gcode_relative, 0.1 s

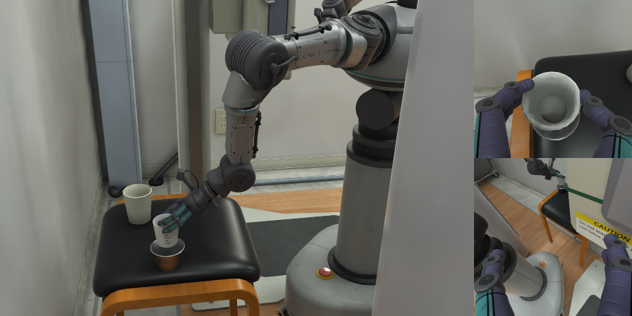R 236 -77 799, -10 86 -50, 99 5 -13, 83, tips 0 -50 96, 8 49 97, -8 49 97. L 233 510 573, 61 54 -58, 60 -79 -10, 42, tips 0 27 96, 8 -21 96, -8 -30 97. Camera -355 1100 1098, 52 -74 -43, -81 -58 1

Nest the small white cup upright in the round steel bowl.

T2 G91 G1 X0.5 Y-0.7 Z-3.2 A0.0 B0.0 C0.0 S26.1
